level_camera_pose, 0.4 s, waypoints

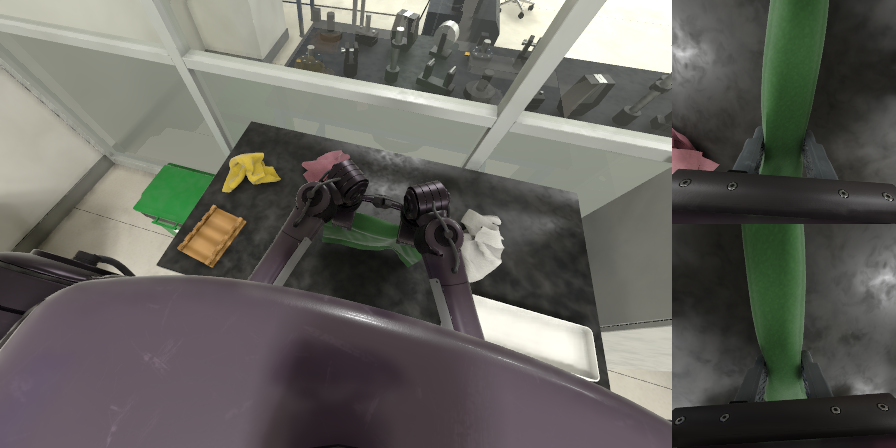R 181 616 295, 4 99 13, 28 -14 95, 35. L 31 616 340, 4 99 13, -28 14 -95, 39. Base. Head 15 62. Camera 1558, 0 88 47, 100 0 0
R545654324504599513528486595035 L508654335504599513472514405039 B500500500 E500500

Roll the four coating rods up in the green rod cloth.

R544658318503599512529487595029 L506658329503599512471513405033
